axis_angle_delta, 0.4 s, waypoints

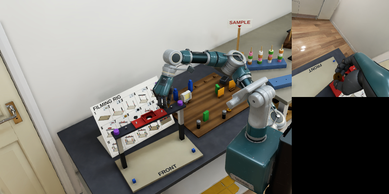R 475 39 1104, -1 1 -100, -16 99 1, 17, tips 16 30 124, 25 61 126, 6 62 125, -10 43 56, -22 41 51. Base. Camera -286 852 2085, 57 -52 -64, -73 -67 -11

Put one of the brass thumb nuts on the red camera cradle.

position: 5.9 8.9 -0.6; rotation: 0.26 -0.28 0.93 1.5; gripper: 0.2; thumb: 0.2 1.7 -0.5; index: -0.3 -1.1 -0.4; middle: 0.0 -0.7 -0.3; ring: 0.0 0.0 0.0; little: 0.1 -0.1 0.1
